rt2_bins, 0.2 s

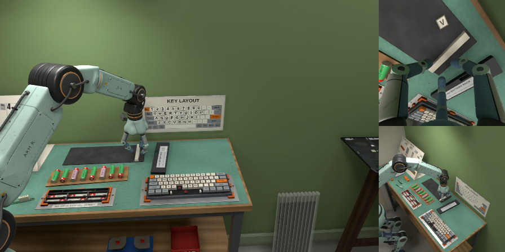R 556 -165 41, -1 1 -100, 40 -92 -1, 41, tips 0 -29 146, 25 14 147, -25 14 147. Base. Camera -372 -505 716, 86 11 -50, 14 -99 1

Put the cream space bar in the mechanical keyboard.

0 128 128 124 126 129 99 181 128 128 128 128 128 128 128 128 128 128 128 128
